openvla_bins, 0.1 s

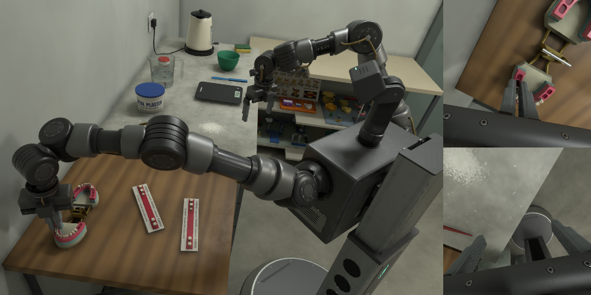R 135 -127 1248, -10 78 61, 81 -29 51, 110. L -431 199 852, -10 78 62, 96 -8 26, 7. Base. Camera 774, 10 -78 -61

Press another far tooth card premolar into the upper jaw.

128 128 128 128 128 128 255 128 128 128 128 128 128 9 128 128 128
